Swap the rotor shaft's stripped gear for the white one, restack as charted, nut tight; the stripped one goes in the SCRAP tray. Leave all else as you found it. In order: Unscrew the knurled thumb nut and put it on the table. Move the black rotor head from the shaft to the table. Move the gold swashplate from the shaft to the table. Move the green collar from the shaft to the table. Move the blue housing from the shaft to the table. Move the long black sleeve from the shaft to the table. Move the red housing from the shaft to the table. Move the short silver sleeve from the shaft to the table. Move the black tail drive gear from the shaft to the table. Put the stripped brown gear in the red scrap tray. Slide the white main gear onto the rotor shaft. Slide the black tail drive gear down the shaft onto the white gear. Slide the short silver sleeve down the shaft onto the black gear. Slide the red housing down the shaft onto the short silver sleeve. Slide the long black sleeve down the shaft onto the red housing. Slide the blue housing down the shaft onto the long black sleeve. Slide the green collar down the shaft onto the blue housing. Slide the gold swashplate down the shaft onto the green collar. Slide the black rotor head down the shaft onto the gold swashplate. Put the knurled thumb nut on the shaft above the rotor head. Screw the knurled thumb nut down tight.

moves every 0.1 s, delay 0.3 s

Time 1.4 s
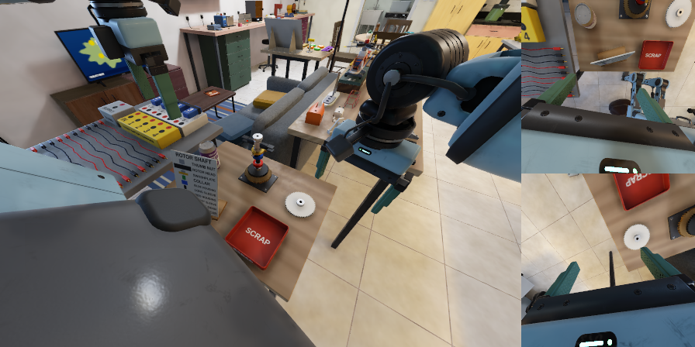C546 R542569305500600500430500571110e580516237 L452539333500600499570499429110e383500304 E545546

hold
R500498500 L500498500
R500493500e500499500 L500494500e499496501
R500487500e500496500 L499488500e499491502
R500482500e499491500 L499482500e499486502
R500477500e498488499 L500477499e500482501
R500476500e497486499 L500476499e500481500
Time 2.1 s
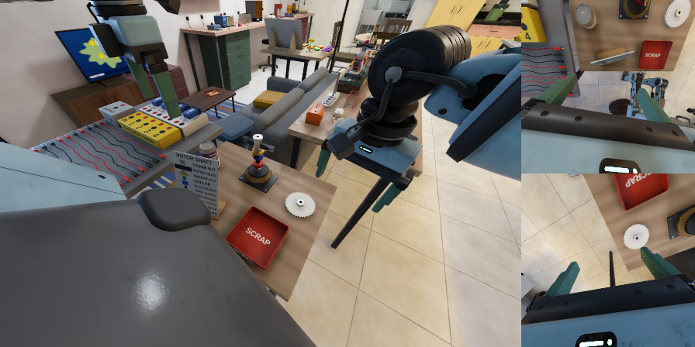C546 R542568305500600500430500571110e580518237 L453538334500600499570499429110e383501304 E545546

R500480500500500499500e498486499 L500479500e499482500
R500482500e498485499 L500482500e499482501
R500479500e498483499 L500480500501500499500e499481500
R500478500e498482498 L500478500e499480500
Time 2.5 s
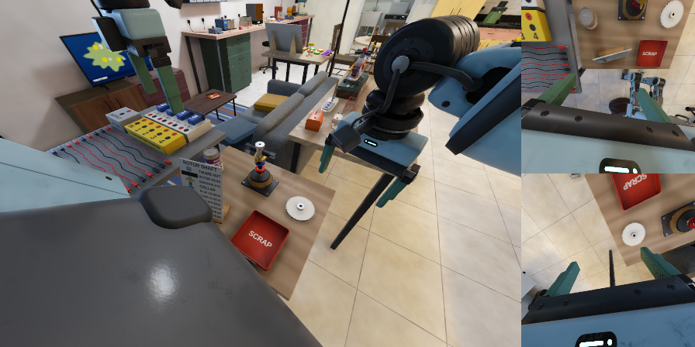C546 R544566307500600500430500571110e581521238 L454537335500600499570499429110e385502306 E545546

R500479500e498481498 L500478500500500500500e500479501
R500477500e497480498 L500478500e501478501
R500477500e497481498 L500477500e501478500
R500480500e498482498 L500479500e500480500
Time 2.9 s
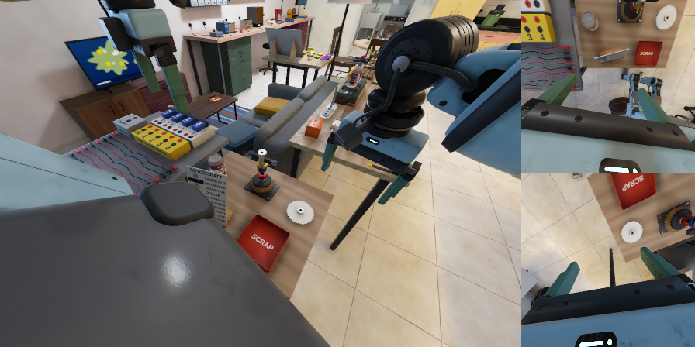C546 R546567308501600501430500571110e581523240 L456537337501600500570500429110e386503308 E545546

R500481500501500500500e498482498 L500481500e499480500
R500479500e497481498 L500480500e499479500
R500478500e496480498 L500479500e499478500
R500479500e495480499 L500478500e500477500
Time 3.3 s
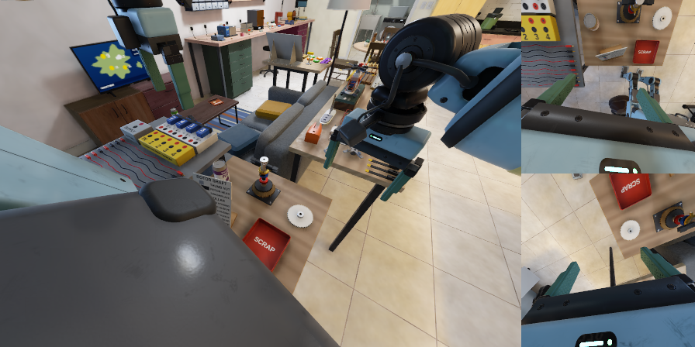C546 R548567310501600501430500571110e582524241 L458537339501600500570499429110e388503310 E545546

R500480500e495481499 L501479500e500478500
R500483500e495483499 L501482500e500479501
R500488500499500500500e495485498 L501487501e498481502
R500495500499500501500e496491499 Le499487502
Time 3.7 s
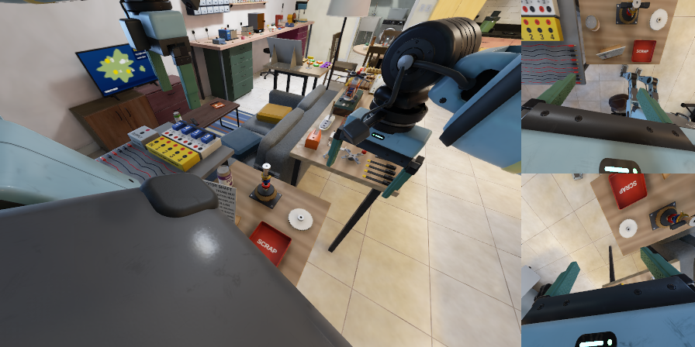C546 R550567313501600501430500571110e583525242 L460538341501600500570499429110e390504312 E545546

R500501501e499500500
L500501500499500501500
hold
hold
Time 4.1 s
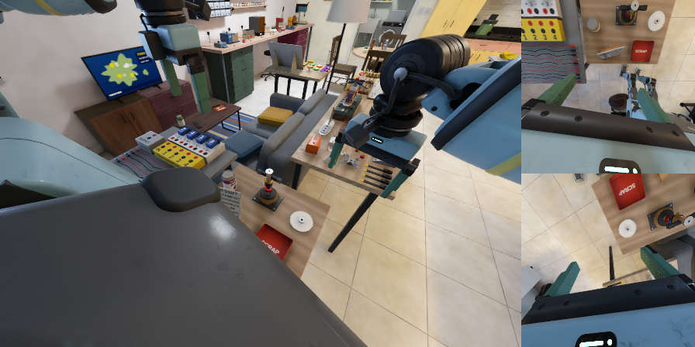C546 R553572315500600500430500571110e584528244 L463542344501600500570500429110e393504316 E545546

hold
E495501
E476504
E445509
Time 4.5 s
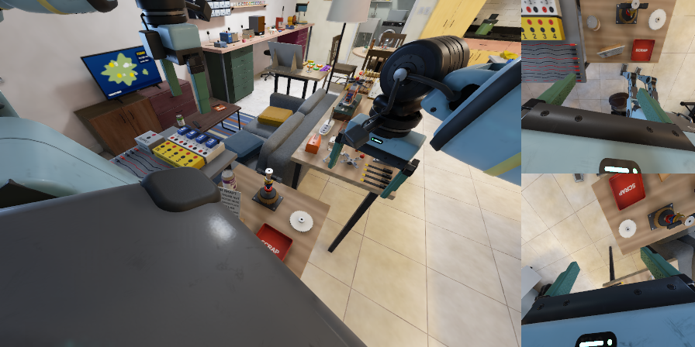C546 R553572315500600500430500571110e584528244 L463541344500600499570500429110e393503316 E545546

E411514
E383519
E367521
E365521
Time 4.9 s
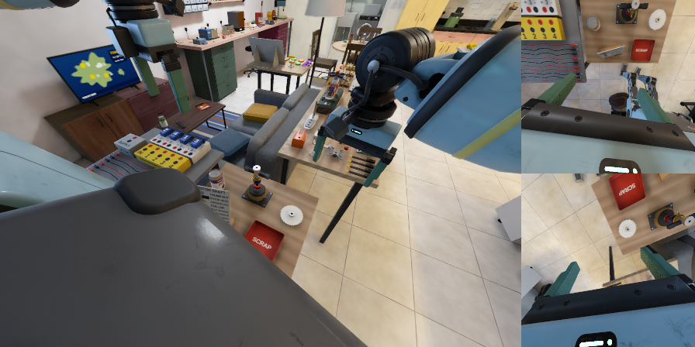C547 R541571322500600500421500561110e581528256 L448541338500600499579500439110e383503301 E538547

E379519
E406515
E442510
hold
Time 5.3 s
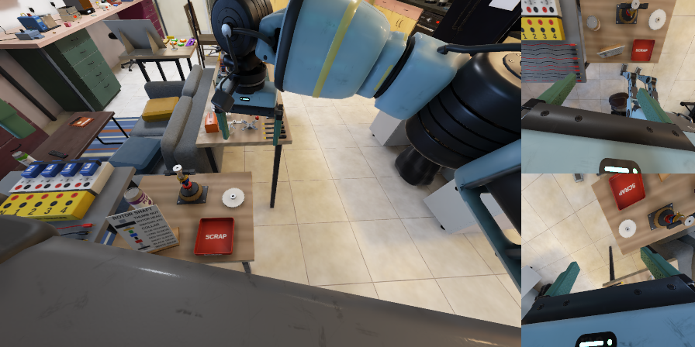C552 R486569331500600500401500510110e555526296 L399539295500600499599500490110e363501229 E506552

hold
hold
hold
hold
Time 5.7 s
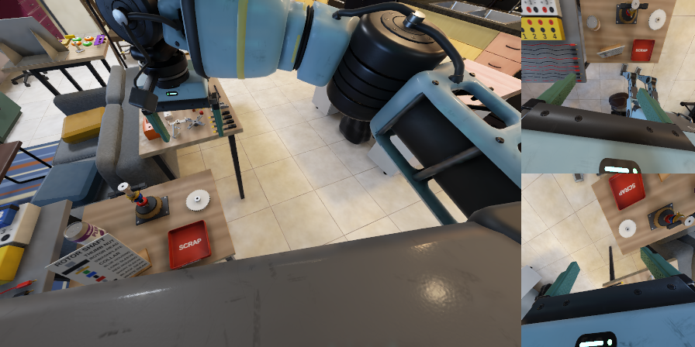C555 R461569324500600500401500484110e537525308 L386538268501600499599500516110e368500195 E491555

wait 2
B500503504
B500507511
B500513520
B499519529
B499524536
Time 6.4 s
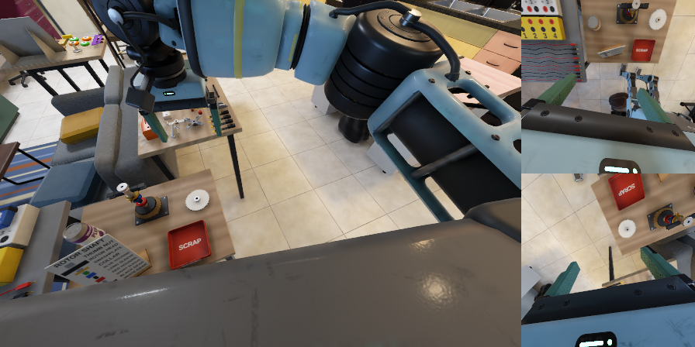C555 R461568324500600500401500484110e536525309 L386538267500600499599500516110e368500194 E491555

B499528542
B499531547
B498534551
B498536554
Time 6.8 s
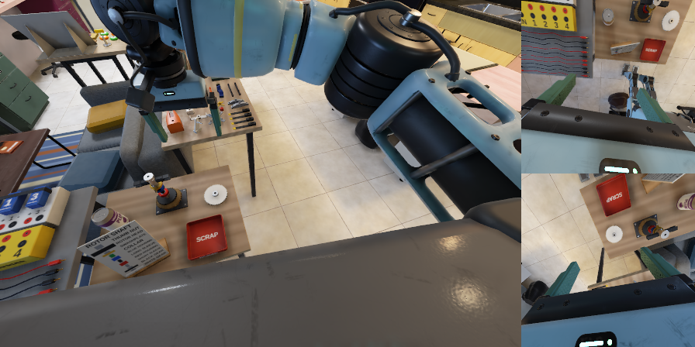C555 R461568324500600500401500484110e539525308 L386538267500600499599500516110e370500196 E491555

B498536554
B498535554
B498534552
B498531548
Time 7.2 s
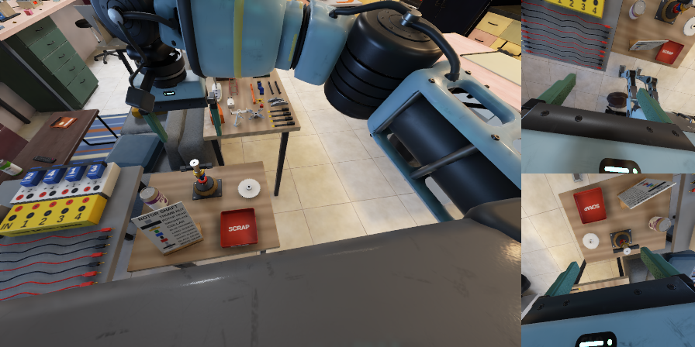C555 R461569324500600500401500484110e541525308 L386538267501600499599500516110e370500197 E491555

B498528543
B499524537
B500520531
B500515523
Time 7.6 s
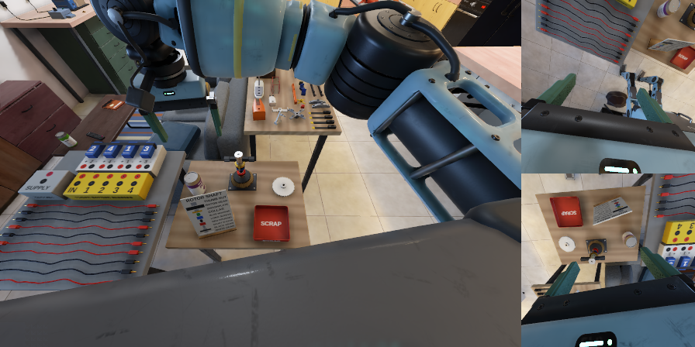C555 R461569324500600500401500484110e540525308 L386538267501600500599499516110e370500196 E491555

B500510514
hold
hold
hold
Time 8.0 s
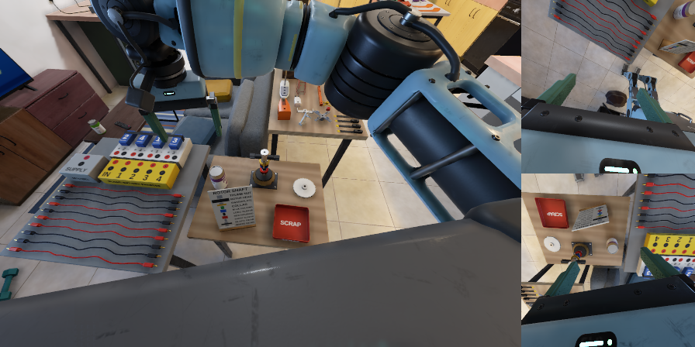C555 R461569324500600501401500484110e538525309 L386539267501600500599499516110e369500195 E491555

hold
hold
hold
hold
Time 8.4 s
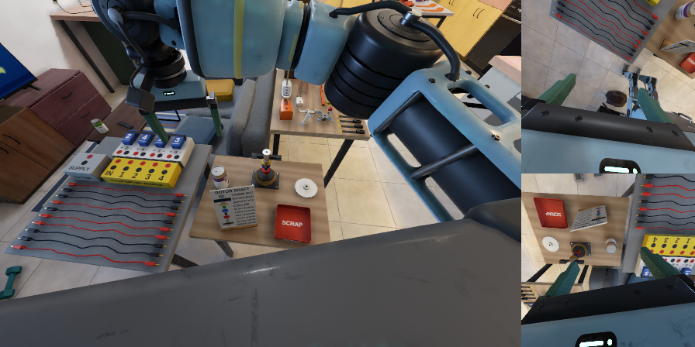C555 R461568324500600501401500484110e536525309 L386538267500600499599500516110e368500194 E491555

hold
R505504502500507500500
R510508504500516500500
R517514508500527500500
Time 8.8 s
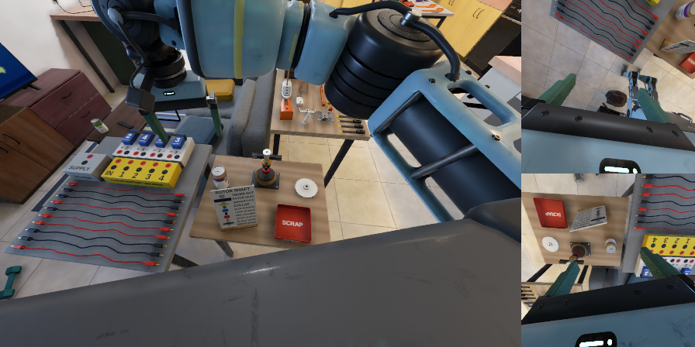C555 R461568324500600501401500484110e536525309 L386538267501600499599500516110e368500194 E491555

R522517510500535500500
R526520511499540500500
R527522512499544500500
R528523513500545500500
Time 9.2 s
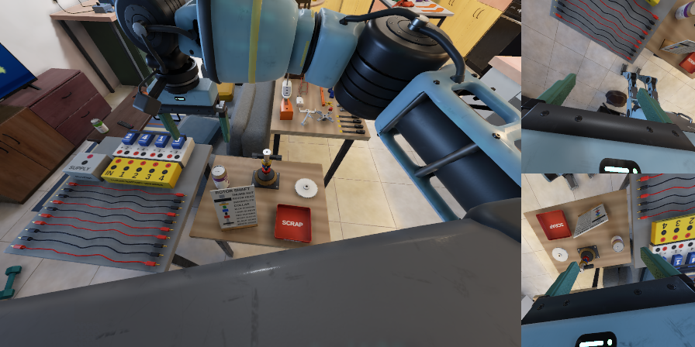C555 R466573327500600501401500514110e541527310 L386538267501600499599500516110e368500194 E491555

R528523512500545499500
R528523512500546499500
R528523512500546500500
R528523513500545500500
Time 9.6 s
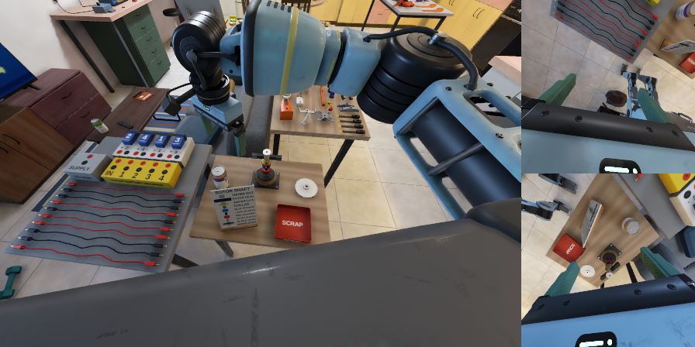C555 R476581331500600500424500565110e552531314 L386538267501600499599500516110e368500194 E491555

R528522513500544500500
R525520511500541500500e521506500
R522518509500536500500
R516512507500526499500
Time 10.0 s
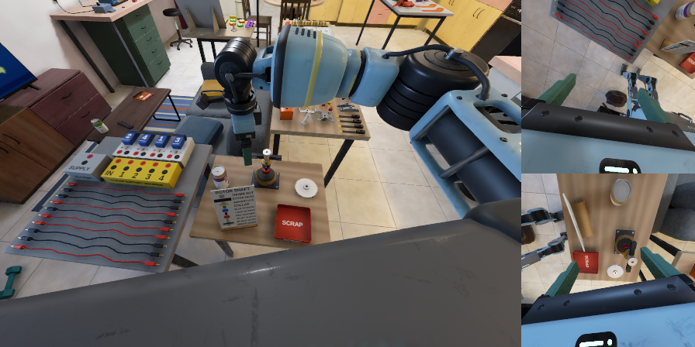C555 R490592338500600500490500599110e563536315 L386538267501600499599500516110e368500194 E491555

R510508504500517499500
R505504502500509500500
hold
hold
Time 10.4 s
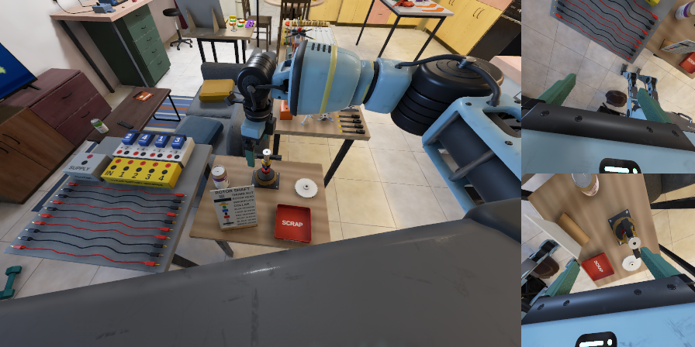C555 R498599341500600500536500593110e571539315 L386538267501600499599500516110e368500194 E491555

hold
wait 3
R500500502500508500500
R501501503500517500492
R502502504500528500500
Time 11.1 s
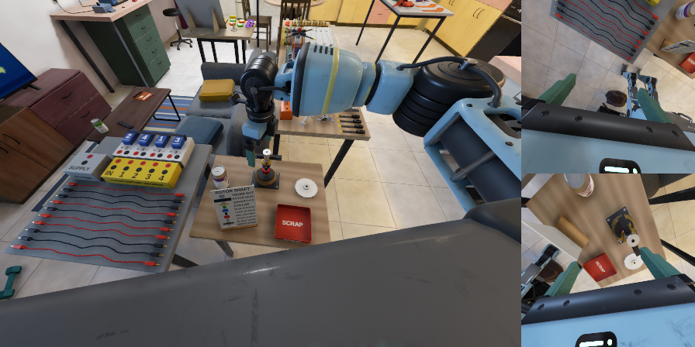C555 R499600341500600500541500591110e572539314 L386538267501600499599500516110e368500194 E491555

R502502505500538500494
R502502506500544499500
R503502507500547499494
R503503507500549500500
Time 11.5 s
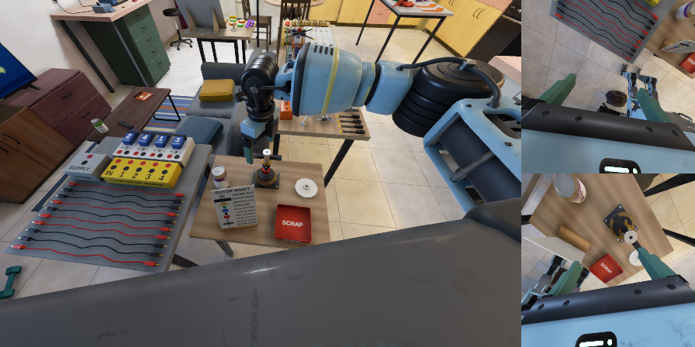C555 R500600342500600500556500583102e572540314 L386538267501600499599500516110e368500194 E491555

R503503507501549500493e500498500
R503503506500549499500
R503502506500549499494
R503503506500549500500
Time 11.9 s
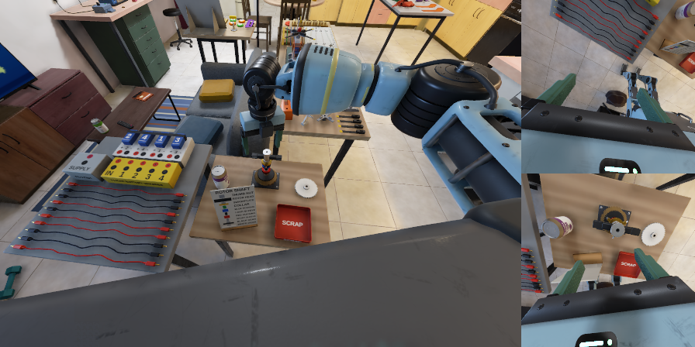C555 R501601345500600499598500521090e572540314 L386538267501600499599500516110e369500194 E491555

R503502507501549500494
R503503507500549499500
R503503507500549499494
R503503506500549500500
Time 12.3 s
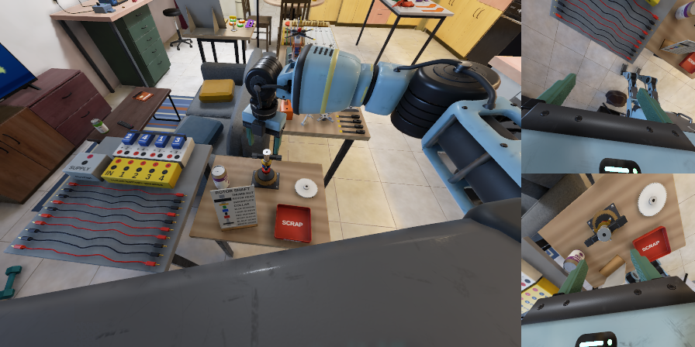C555 R502602348500600500586500449077e572540315 L386538267501600499599500516110e368500194 E491555

R503503506500547500496
R503504506500541500500e498499501
R502506506500531500500
R502508507500518500500
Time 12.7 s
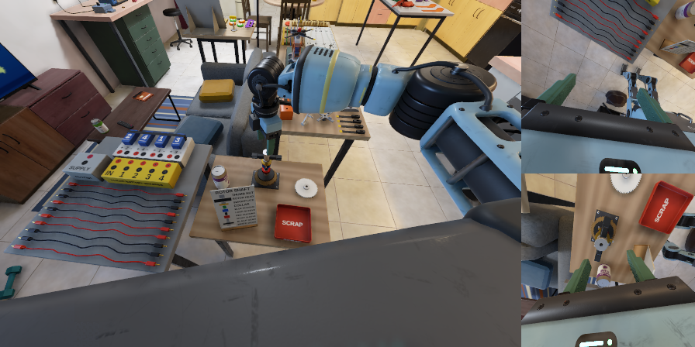C555 R503604351500600500530500405065e572541315 L386538267501600499599500516110e368500194 E491555

R503510507
R503508505
hold
hold
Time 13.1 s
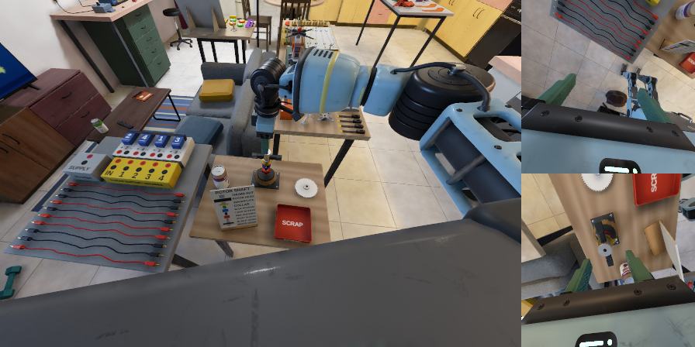C555 R504605353500600500485500401061e571541315 L386538267501600499599500516110e368500194 E491555

hold
hold
hold
hold
R499507499500504500500
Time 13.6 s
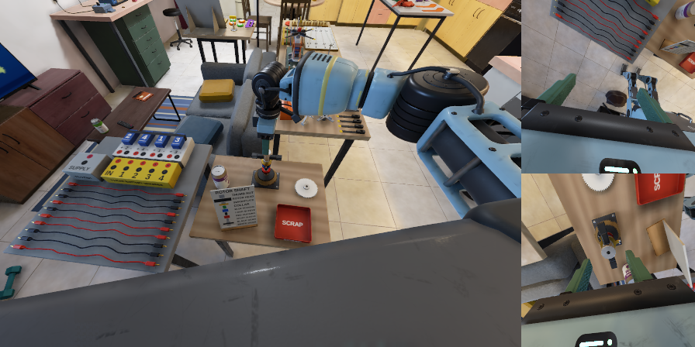C555 R505608355500600500483500401061e571543315 L386538267501600499599500516110e368500194 E491555

R499514499500508500500
R500518499500507499500
R500517500500505500500
R500516499
R500512500501501500500
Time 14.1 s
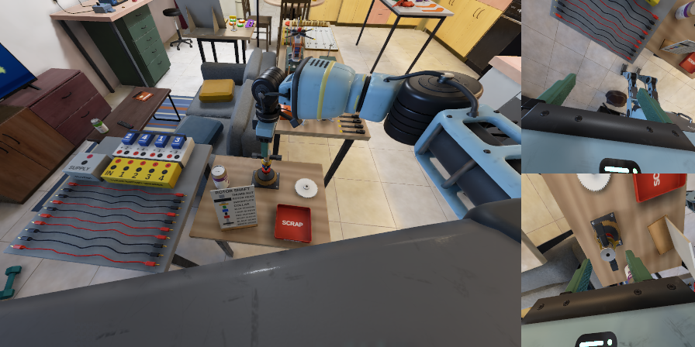C555 R505612355500600500476500403061e570544315 L386538267501600499599500516110e368500194 E491555

R500507500
hold
hold
R500500500500500500460
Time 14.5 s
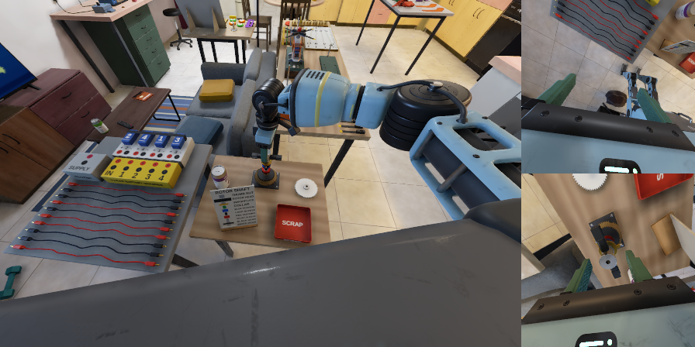C555 R505618355500600500473500404061e570547314 L386538267501600499599500516110e368500194 E491555

R500500500500500500460
R500500500500500500462
hold
hold
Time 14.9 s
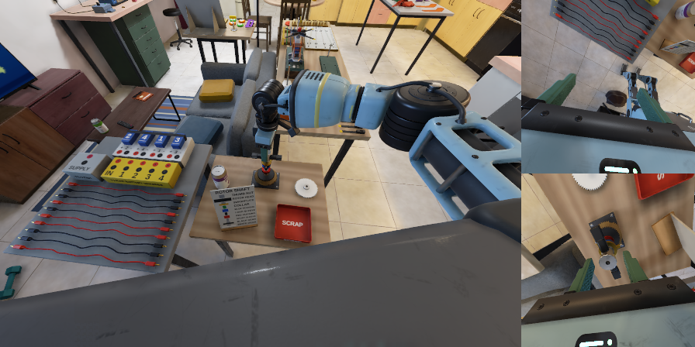C555 R505618355500600500473500404045e570548314 L386538267501600499599500516110e368500194 E491555

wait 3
R500500500499489500500
R500500500499475500500
R500500500499460500500
R500500500499448500500
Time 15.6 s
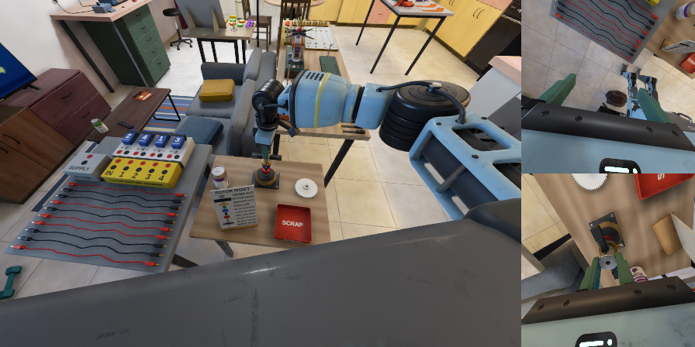C555 R505618355500600500473500404027e570548314 L386538267501600499599500516110e368500194 E491555

R500500500499443500500
R500500500499441500500
R500500500499441500500
R500500500499441500500e498497500
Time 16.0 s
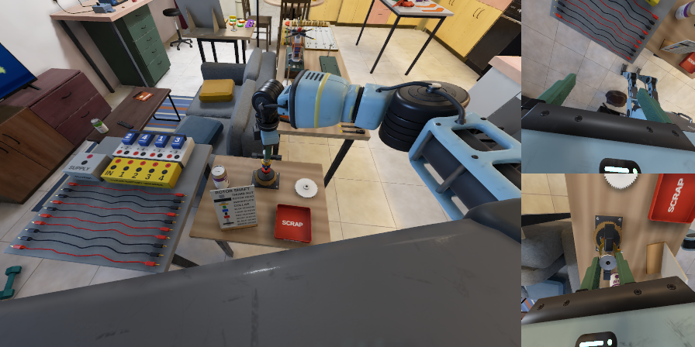C555 R505618355500600500528500404027e570548314 L386538267501600499599500516110e368500194 E491555

R499500500499441500500
R499500500500441500500
R499500500500441500500
R499500500500441500500
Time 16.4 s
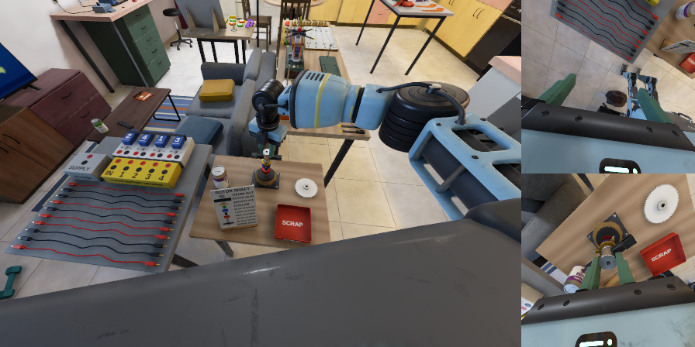C555 R505618355500600500587500450027e570548314 L386538267501600499599500516110e368500194 E491555

R499500500500440500500
R499500500499441501500
R499500500499441501500
R499500500499441501500
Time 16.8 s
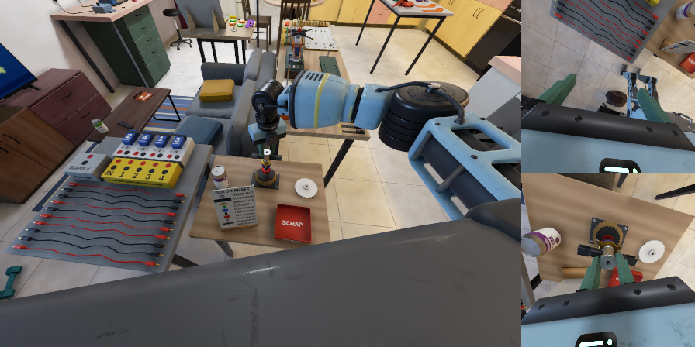C555 R505618355500600500589500545027e570548314 L386538267500600499599500516110e368500194 E491555

R499500500499441501500
R499500500499441501500e499497501
R499500500499441500500
R499500500499441500500
